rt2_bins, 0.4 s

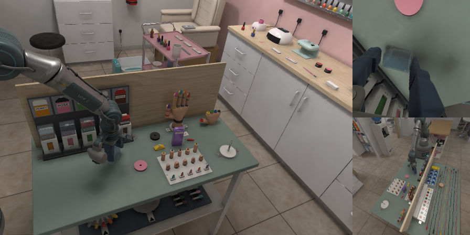R 505 -339 47, -1 4 -100, -99 -14 0, 67. Base. Camera -51 -821 878, 73 28 -63, 44 -89 12

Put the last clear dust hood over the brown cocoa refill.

0 129 128 127 127 128 128 99 128 128 128
